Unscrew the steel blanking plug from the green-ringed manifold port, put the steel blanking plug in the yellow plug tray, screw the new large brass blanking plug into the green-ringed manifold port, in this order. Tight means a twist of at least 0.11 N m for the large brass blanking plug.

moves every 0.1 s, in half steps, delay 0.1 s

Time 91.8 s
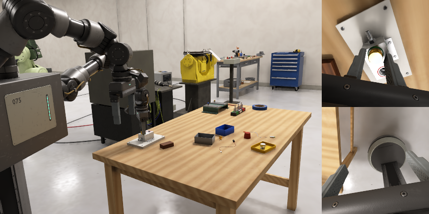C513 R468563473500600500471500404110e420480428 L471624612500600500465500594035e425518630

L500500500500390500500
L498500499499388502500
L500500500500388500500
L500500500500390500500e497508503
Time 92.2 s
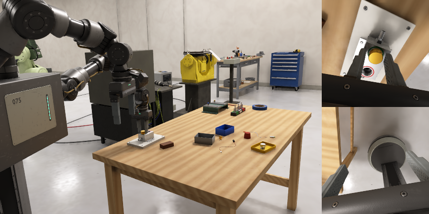C513 R468563473500600500471500404110e420480428 L471624612500600500407500538035e423521632

L498500499500392500500
L498498499500390500500
L500498500500390500500
L500500500500388500500
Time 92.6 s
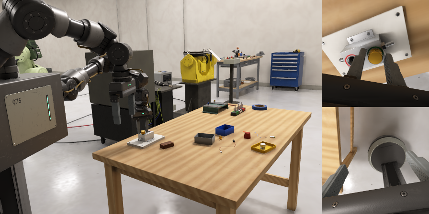C513 R468563473500600500471500404110e420480428 L471624612500600500409500458035e422523633

L501500498498390499500
L500500500498390499500
L500500500499390502500
L500500500499392502500
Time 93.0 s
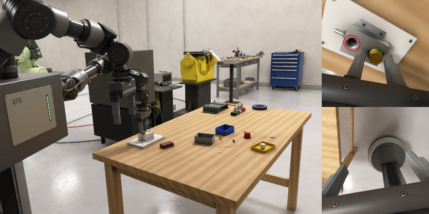C513 R468563473500600500471500404110e420480428 L471624613500600500469500405035e421526634

L500500500500390500500
L498500499500414500500
L499498497500458500500
hold
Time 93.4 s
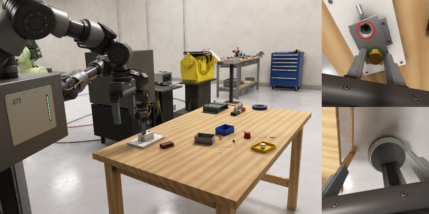C513 R468563473500600500471500404110e420480428 L471624613500600500536500407035e421529634

hold
L500500500500500500465
hold
hold
hold
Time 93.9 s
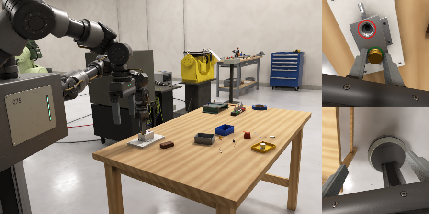C513 R468563473500600500471500404110e420480428 L471624612500600500538500407025e421529634

hold
hold
L500500500500526500500
L500500500500568500500
L500500500500598500500
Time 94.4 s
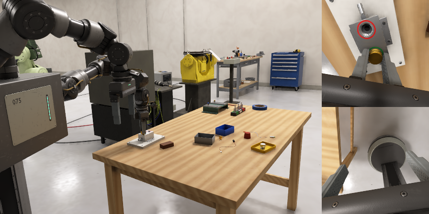C513 R468563473500600500471500404110e420480428 L471624612500600500531500405025e421529634

L500500500500608500500
L500500500500612500500
L500500500500610500500e504482495
L500500500500612500500
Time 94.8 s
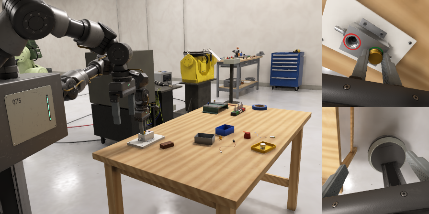C513 R468563473500600500471500404110e420480428 L471624612500600500466500406025e421527634

L500500500500612500500
L500500500500610500500
L500500500501608498500
L500500500501612498500
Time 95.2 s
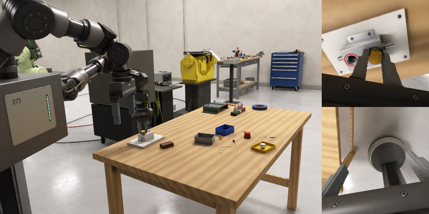C513 R468563473500600500471500404110e420480428 L471624612500600500408500461025e422524633

L500500500500612500500
L500500500500610500500
L502500501501610498500
L502500501501608498500
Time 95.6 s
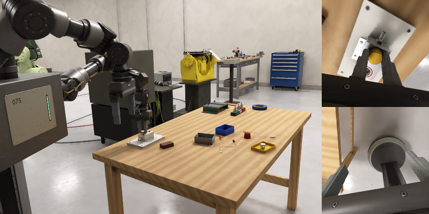C513 R468563473500600500471500404110e420480428 L471624612500600500414500551025e423521631

L502500501501610498500e508478490
L502500501501610498500
L502500501501610498500
L502500501501610498500
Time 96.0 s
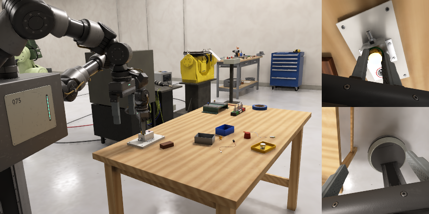C513 R468563473500600500471500404110e420480428 L471625612500600500478500598025e425517629

L502500501500610500500
L502500501500610500500
L502500501501610498500
L503500499500612500500
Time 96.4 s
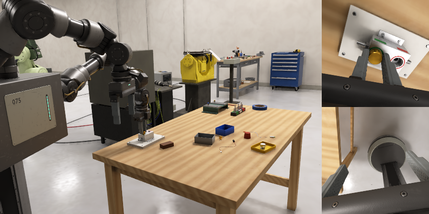C513 R468563473500600500471500404110e420480428 L471625613499600500556500583025e427514627

L501500498500612500500
L501500498500610500500
L501500498500610500500e511480485
L501500498498588499500
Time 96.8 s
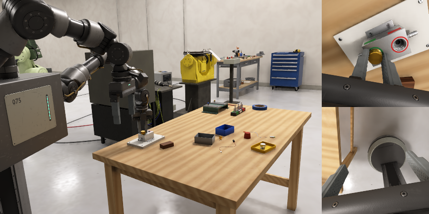C513 R468563473500600500471500404110e420480428 L471625613500600500599500515025e429511625

L501500498500542500500
L501500498500512500500
hold
hold
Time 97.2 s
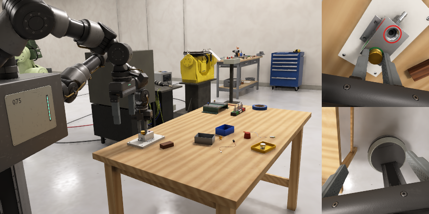C513 R468563473500600500471500404110e419480428 L471625613500600500597500475025e430509623

L501500498500498500510
hold
hold
hold
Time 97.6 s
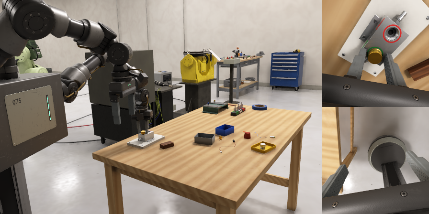C513 R468563473500600500471500404110e419480428 L471625612500600500597500476035e430509623

L499500502500476500500
L499500502500432500500
L500498500500402500500
L498498499500390500500
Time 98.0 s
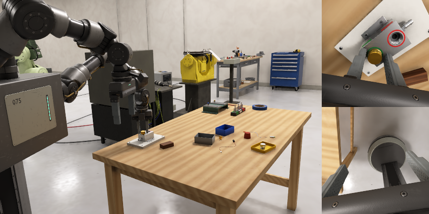C513 R468563473500600500471500404110e419480428 L471625613500600500600500498035e430510624

L498500499500388500500
L498500499500390500500
L500500500500390500500
L500500500500390500500
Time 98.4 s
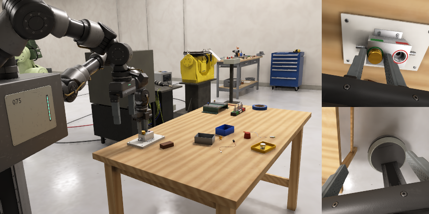C513 R468563473500600500471500404110e419480428 L471625613500600500562500578035e427514627

L501500498500388500500e493512508
L500500500500390500500
L500500500500390500500
L498500499500388500500
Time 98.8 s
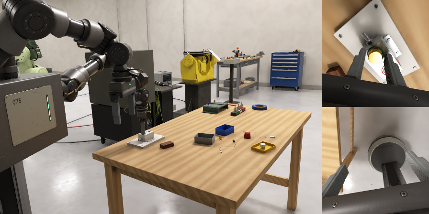C513 R468563473500600500471500404110e419480428 L471625612500600500485500599035e425517629

L500500500500390500500
L500500500500390500500
L500500500500390500500
L498498499500390500500
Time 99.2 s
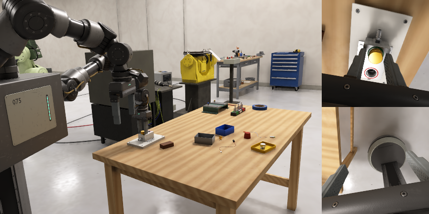C513 R468563473500600500471500404110e420480428 L471625613500600500417500556035e423521631

L498500499499390502500
L501500498499390502500
L500500500500388500500
L500498500500390500500
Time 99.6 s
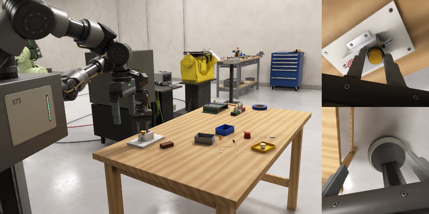C513 R468563473500600500471500404110e420480428 L471625612500600500401500487035e422524633

L500498500500390500500
L500500500500390500500
L498500499500390500500
L499500497499390502500
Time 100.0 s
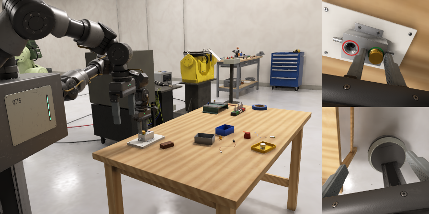C513 R468563473500600500471500404110e419480428 L471625613500600500451500413035e421527634

L501500498500390500500
L500500500500390500500
L500500500500414500500
L500500500498458499500
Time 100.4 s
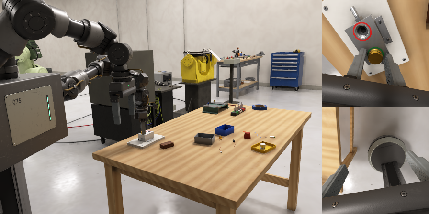C513 R468563473500600500471500404110e419480428 L471625613500600500528500404035e421529634

hold
L500498500500500500500
L501498498500502500465
hold
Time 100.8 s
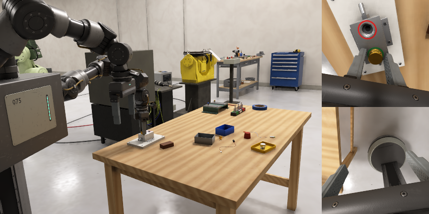C513 R468563473500600500471500404110e419480428 L471625613500600500538500408035e420530635

hold
hold
hold
hold
L498500499500524500500
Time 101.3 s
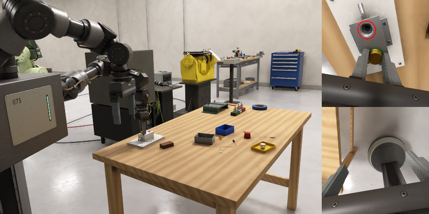C513 R468563473500600500471500404110e419480428 L471625613500600500538500407025e420530635

L498500499500568500500e503488497
L498500499502600501500
L498500499502610501500
L498500499500608500500
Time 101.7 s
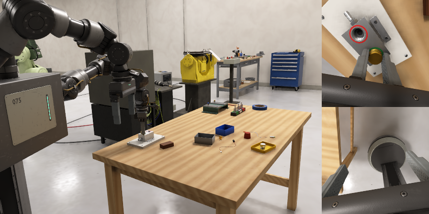C513 R468563473500600500471500404110e420480428 L471625612500600500495500400025e421528634

L500500500500610500500
L500500500501612498500
L499500502501610498500
L499500502501610498500
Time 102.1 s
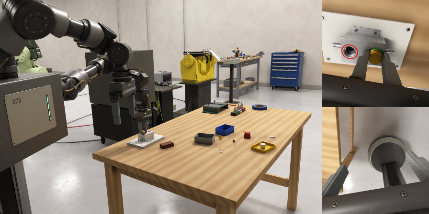C513 R468563473500600500471500404110e420480428 L471625612500600499424499435025e422526633

L499500502503612499500
L499500502503608499500e507480492
L501500503501610498500
L501500503501610498500
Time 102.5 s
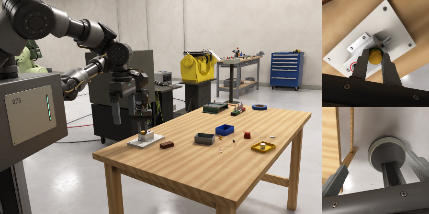C513 R468563473500600500471500404110e420480428 L471625612499600500401499512025e423523632

L501500503501610498500
L502500501501610498500
L502500501501610498500
L502500501501612498500
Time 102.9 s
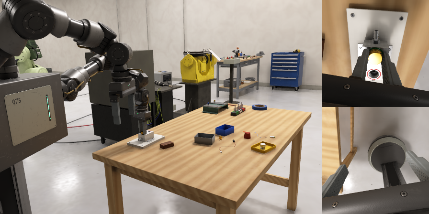C513 R468563473500600500471500404110e420480428 L471625612499600500440500580025e424520631

L502500501501612498500
L502500501499610497500
L502500501498610499500
L502500501500610500500e511478487
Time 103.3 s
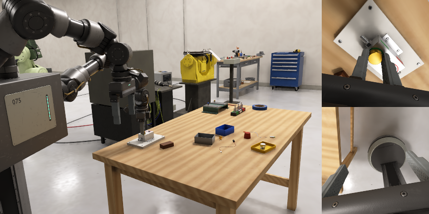C513 R468563473500600500471500404110e420480428 L471625612499600500508500600025e426516629

L503500499500612500500
L503500499500610500500
L503500499500610500500
L501500498500610500500
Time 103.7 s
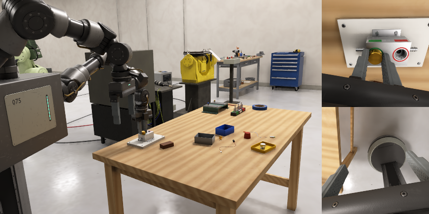C513 R468563473500600500471500404110e420480429 L471625613500600500584500554025e428512626

L501500498500612500500
L500500500500590500500
L500500500500546500500
hold
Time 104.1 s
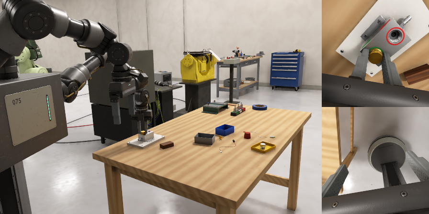C513 R468563473500600500471500404110e419480428 L471625612500600500598500483025e430509624

hold
hold
L500500500500502500514
hold
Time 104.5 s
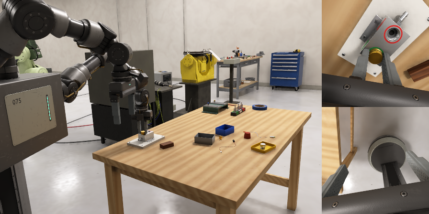C513 R468563473500600500471500404110e419480428 L471625612500600500597500477025e430509624

hold
hold
L500486500500502500538
L500464500
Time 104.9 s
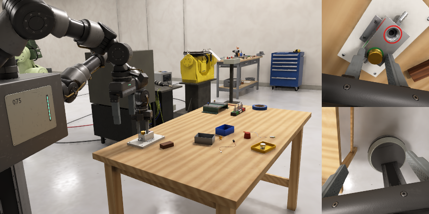C513 R468563473500600500471500404110e419480428 L471625612500600500597500476046e430509624

L500440500
L498424499
L498420499
L499424497
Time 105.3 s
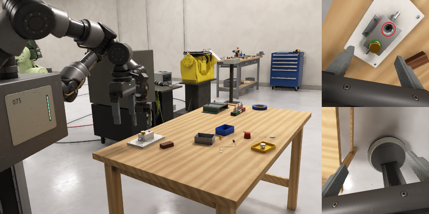C513 R468563473500600500471500404110e420480428 L471612613500600500597500476077e426501621

L501446498
L500478500
hold
hold
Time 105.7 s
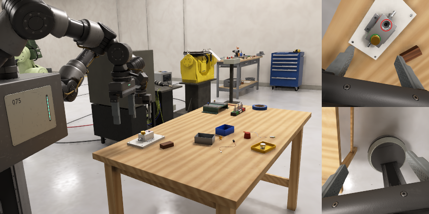C513 R468563473500600500471500404110e419480428 L471602612500600500597500476077e422493617

L500500500
hold
hold
hold
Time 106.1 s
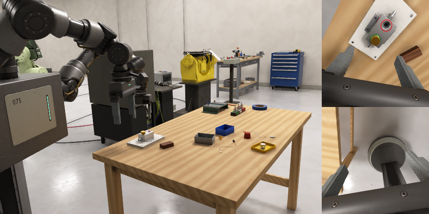C513 R468563473500600500471500404110e419480428 L471603612500600500597500476077e422493617

hold
hold
hold
hold
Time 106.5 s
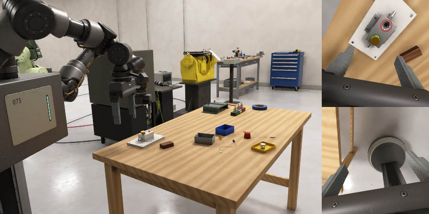C513 R468563473500600500471500404110e419480428 L471603612500600500597500476077e422493617

hold
hold
hold
hold
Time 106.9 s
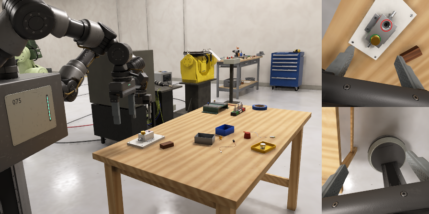C513 R468563473500600500471500404110e419480428 L471603612500600500597500476077e422493617

done
